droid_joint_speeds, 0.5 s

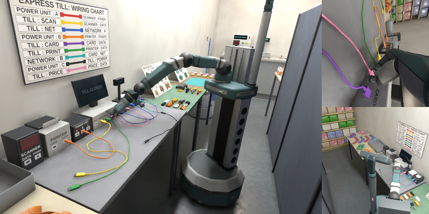R joints 2 74 50 3 -51, 876 -39 842, 39 -48 -79, 80 60 3, 8, tips 16 25 125, 17 51 126, 6 45 62. Torso joints 637. Base. Camera 1170 1051 1343, -46 -81 -36, -88 48 5

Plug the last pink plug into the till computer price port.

[0.00, -0.02, 0.03, -0.01, 0.00, 1.00, 0.000, 0.000, 0.000, 0.000, 0.000, 0.000, 0.000, 0.000, 0.000, 0.000, 0.000, 0.000, 0.000]
